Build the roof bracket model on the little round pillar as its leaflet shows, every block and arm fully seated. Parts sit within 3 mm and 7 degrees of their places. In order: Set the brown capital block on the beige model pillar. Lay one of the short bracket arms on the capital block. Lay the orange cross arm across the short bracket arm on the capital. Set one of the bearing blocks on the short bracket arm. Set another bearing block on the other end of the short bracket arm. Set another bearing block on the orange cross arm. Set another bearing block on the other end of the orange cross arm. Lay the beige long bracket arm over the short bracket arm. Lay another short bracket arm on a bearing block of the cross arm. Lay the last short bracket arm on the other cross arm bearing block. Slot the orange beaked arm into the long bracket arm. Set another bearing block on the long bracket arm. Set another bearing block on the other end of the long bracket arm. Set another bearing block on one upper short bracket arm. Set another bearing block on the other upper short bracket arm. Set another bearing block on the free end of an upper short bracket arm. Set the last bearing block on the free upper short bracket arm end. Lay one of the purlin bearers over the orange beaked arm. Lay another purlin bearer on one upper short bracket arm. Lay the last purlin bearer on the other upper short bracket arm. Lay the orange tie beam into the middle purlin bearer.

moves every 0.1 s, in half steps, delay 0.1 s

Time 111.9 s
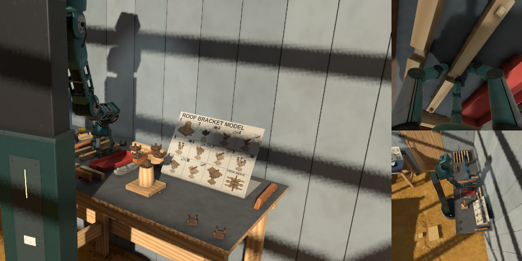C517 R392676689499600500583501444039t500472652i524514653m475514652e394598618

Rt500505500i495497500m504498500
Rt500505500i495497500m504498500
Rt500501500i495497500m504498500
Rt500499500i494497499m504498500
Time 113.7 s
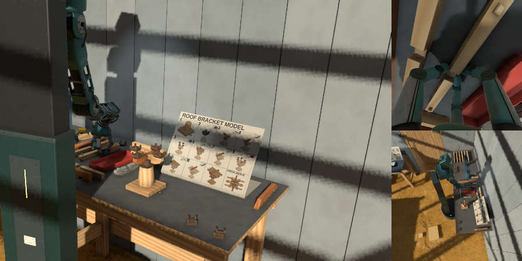C517 R392676689499600500583501444020t500473654i514508652m491505654e394598618

Ri491495495
Ri495497497m513492492
Ri496497498m511492492
Ri497497498m511492492
Ri497497498m511492492
R500484500i497497498m510492493
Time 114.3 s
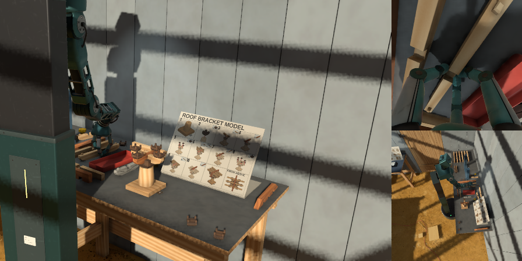C517 R392676689499600500583501444013t500473653i508505649m493504652e394598618

R500460500i497496498m510491493
R500440500i497496498m510491493
R500432500i498496498m510491493
R499446498i498496498m509490493
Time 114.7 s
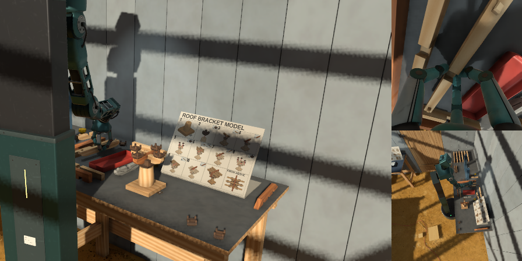C517 R392669689499600501583501444013t500473653i508505649m493504652e394599616

R500472500i498496498m509490493
Ri498495498m509490493
R500500500500500500500i499495498m509489493
R500500500i499495499m508489493
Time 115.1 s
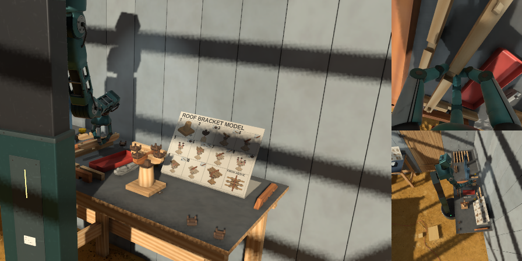C517 R392662689500600500583501444013t500473653i508505649m493504652e394600615

Rt500516494i499495499m508489493
R505482493500506500500i499495499m508489493
R512450483500520500500i499495498m508489493
R527430463501530502500i499495498m508489493
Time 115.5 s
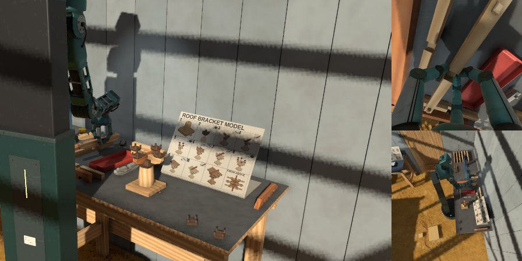C517 R392661689500600500582501443013t500473653i508505650m493504652e393600614

R544432442501536502500i500495498m508489493
R556444425500538500500i500495499m507488493
R561456419500538500500t500516493i500495499m507488493
R564462416500538500500i501495499m507488493
